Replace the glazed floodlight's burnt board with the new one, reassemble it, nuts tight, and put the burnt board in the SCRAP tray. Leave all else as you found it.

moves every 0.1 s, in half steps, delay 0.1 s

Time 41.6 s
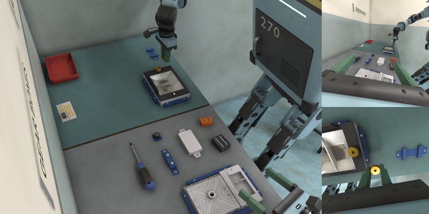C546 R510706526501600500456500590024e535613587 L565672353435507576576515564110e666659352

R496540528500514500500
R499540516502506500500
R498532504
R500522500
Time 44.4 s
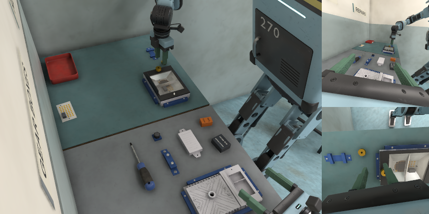C546 R505701517501600500548500412043e531615583 L565672353435507576576515564110e666659352

R493486474500604500500
R493488476500604500500
R495492480500604500500
R495492484500604500500
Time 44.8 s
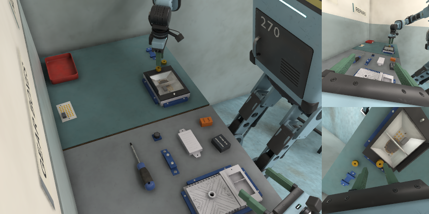C546 R503699512501600501471501404043e528617580 L565672353435507576576515564110e666659352

R495494486500604500500
R497494490500604500500e494500494
R498496492500596500500
R498498494498560500500
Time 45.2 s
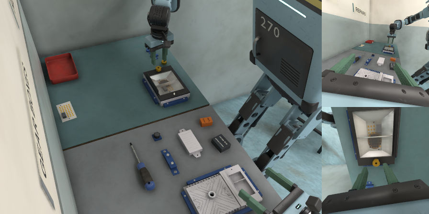C546 R502697509501600501412501453043e527618578 L565672353435507576576515564110e666659352

R500500498500520500500
hold
hold
R500510500498504500500
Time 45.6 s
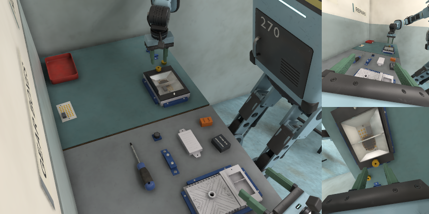C546 R502697509501600501405501469043e526619578 L565672353435507576576515564110e666659352

R500522502498508500500
R500530502500508500500
R498534500500506500500
R500532500500504500500
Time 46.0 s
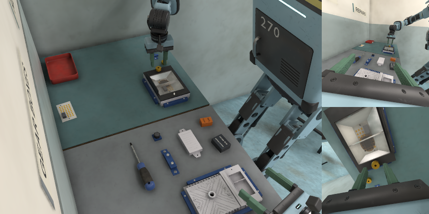C546 R502702509501600500403501474043e526620577 L565672353435507576576515564110e666659352

R500526500
R500520500
R502514500
R500506500
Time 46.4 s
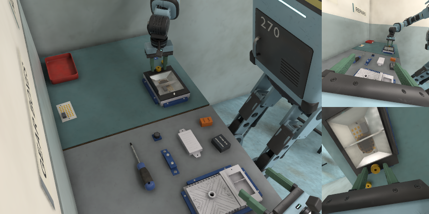C546 R502707509501600500403501475043e526623576 L565672353435507576576515564110e666659352

hold
hold
R500500500500500500460
R500500500500500500460
R500500500500500500462
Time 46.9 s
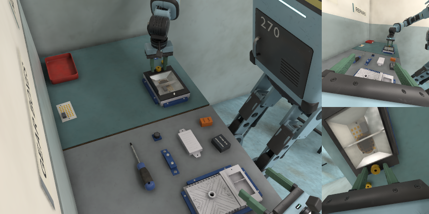C546 R502708509501600500403501475038e526623576 L565672353435507576576515564110e666659352

hold
R500500500500492500500
R500500500500450500500
R500500500500406500500e494490498
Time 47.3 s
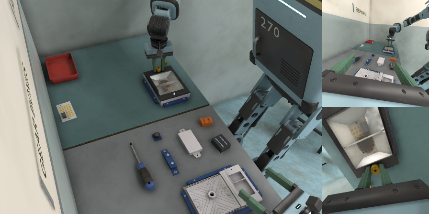C546 R502708509501600500404501473024e526623576 L565672353435507576576515564110e666659352

R500500500500386502500
R500500500500382502500
R500500500500382500500
R500500500500384500500
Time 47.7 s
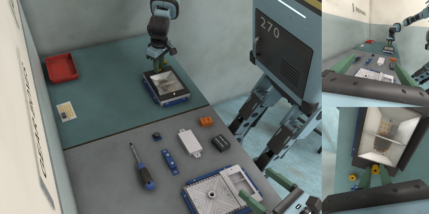C546 R502708509500600500452500412024e525621575 L565672353435507576576515564110e666659352

R500500500500384500500e496488498
R500500500500382500500
R500500500500382500500
R500500500500382500500
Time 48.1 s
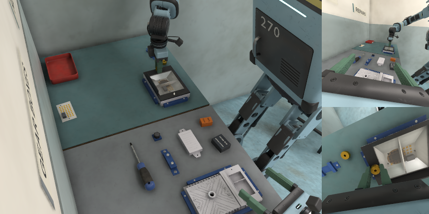C546 R502708509501600500538500407024e524620575 L565672353435507576576515564110e666658352

R500500500500382500500e496492500
R500500500500382500500
R500500500500382502500
R500500500498382502500e496490498
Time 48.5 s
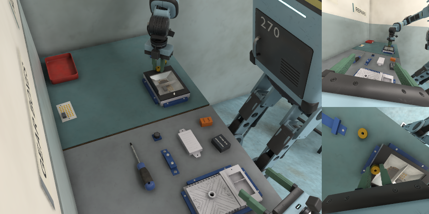C546 R502708509501600500596499472024e523619574 L565672353435507576576515564110e666659352

R500500500500384500500
R500500500500384502500
R500500500500382502500
R500500500500382500500e496490496
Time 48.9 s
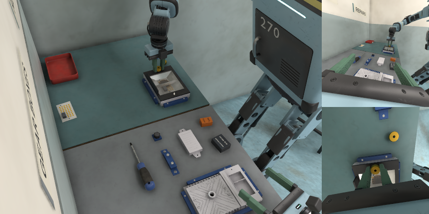C546 R502708509501600500582499557024e523617574 L565672353435507576576515564110e666659352

R500500500500382500500
R500500500500384500500
R500500500500384502500
R500500500500382502500e496490498
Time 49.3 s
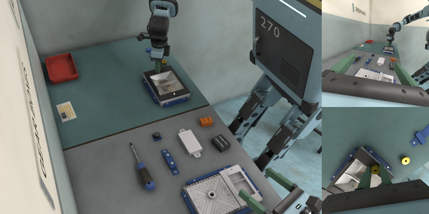C546 R502708509501600500507500600024e522616573 L565672353435507576576515564110e666659352

R500500500500382500500
R500500500500390500500
R500500500500430500500
hold
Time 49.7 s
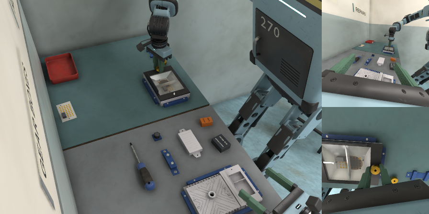C546 R502708509500600500427500569024e521614573 L565672353435507576576515564110e666659352

hold
hold
R500500500500530500511
R500500500500562500500
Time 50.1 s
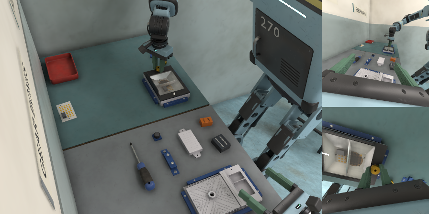C546 R502708509501600500421500561024e521614573 L565672353435507576576515564110e666659352

R500500500500590500500e500502500
R500500500500608500500
R500500498500616500500
R502500500500618498500
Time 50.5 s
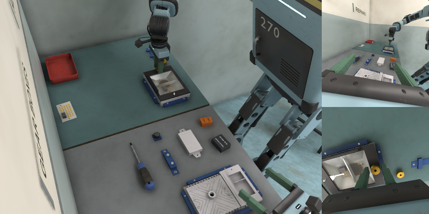C546 R502708509500600500473500596035e522615573 L565672353435507576576515564110e666659352

R500500502500618498500e502502502
R500500502500616500500
R500500498500616500500
R500500500500618500500
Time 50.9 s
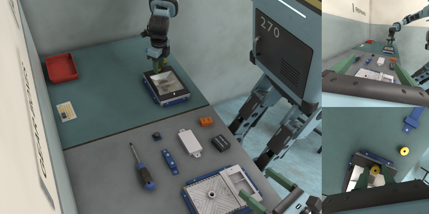C546 R502708509500600500558500581035e522616574 L565672353435507576576515564110e666659352

R500500500500618500500
R500500500500618500500e502502502
R500500500500616498500
R500500498500616498500
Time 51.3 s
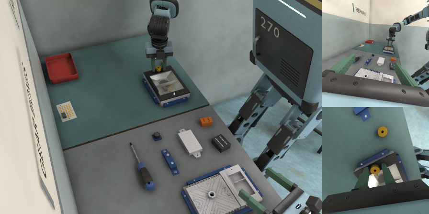C546 R502708509500600500600500505035e523618574 L565672353435507576576515564110e666659352

R500502500500616500500
R500500500500616500500e502504502
R500500500500618500500
R500500500500618500500
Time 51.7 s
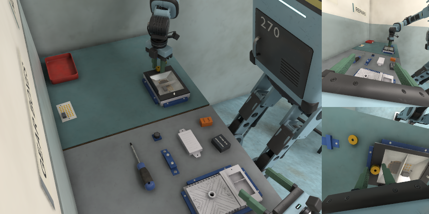C546 R502708509501600500566500425035e524619575 L565672353435507576576515564110e666659352

R500500500500616500500
R500500500500618498500e502502502
R500500500498618498500
R500500500500616500500
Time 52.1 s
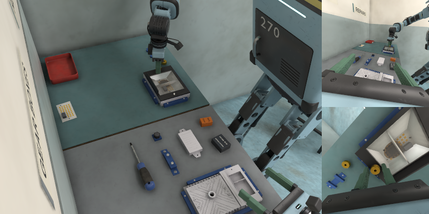C546 R502708509501600500483500401035e525621575 L565672353435507576576515564110e666659352

R502500502500618500500
R500500500500610500500e502502502
R498500500500568500500
R500500498500522500500
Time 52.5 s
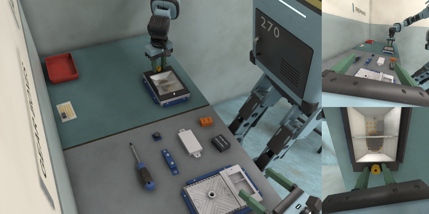C546 R502708509501600500414501450035e526622576 L565672353435507576576515564110e666659352

R500500500500504500500
R500500500
hold
R500500500500494500465
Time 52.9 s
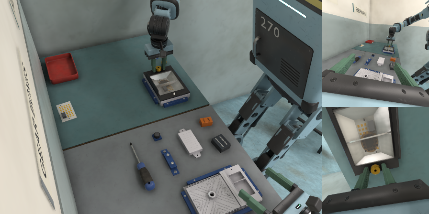C546 R502708509501600500409501459035e526622576 L565672353435507576576515564110e666659352

R500500500500470500500
R500500500500440500500
R500500500500412500500
R500500500500392500500
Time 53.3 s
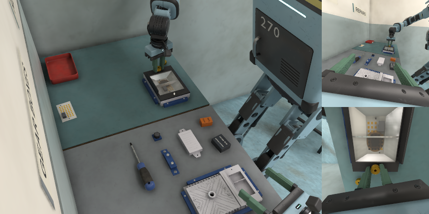C546 R502708509501600500426501432025e526622576 L565672353435507576576515564110e666659352

R500500500500384500500e494490498
R500500500500382502500
R500500500500382502500
R500500500500382500500
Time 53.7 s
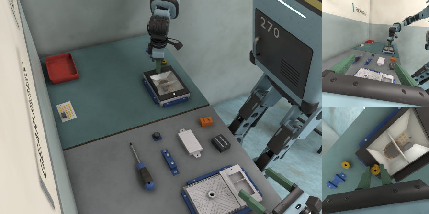C546 R502708509500600500505500400025e525621575 L565672353435507576576515564110e666659352

R500500500500382500500e496490496
R500500500500382500500
R500500500500382500500
R500500500500382500500
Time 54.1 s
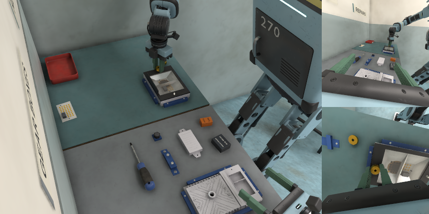C546 R502708509501600500581500442025e524619575 L565672353435507576576515564110e666658352

R500500500500382500500e494490498
R500500500500382502500
R500500500500384502500
R500500500500382500500
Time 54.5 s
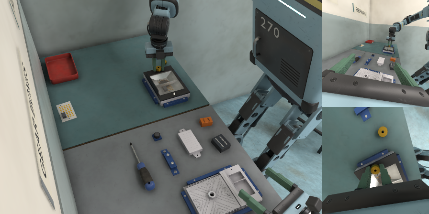C546 R502708509501600500596499527025e523618574 L565672353435507576576515564110e666659352

R500500500498382500500
R500500500498384502500e496488498
R500500500500382502500
R500500500500380502500
